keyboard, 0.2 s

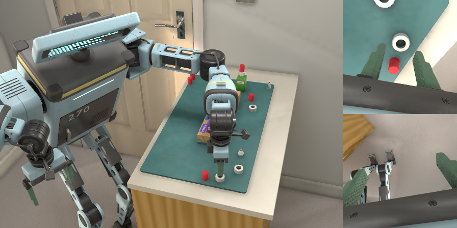R -408 880 819, 0 100 0, -73 0 -68, 110. L 108 1006 1011, 0 100 1, -7 1 -100, 45. Base. Camera 1074, -4 60 80, 100 6 0

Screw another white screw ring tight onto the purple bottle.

L> f8 s2
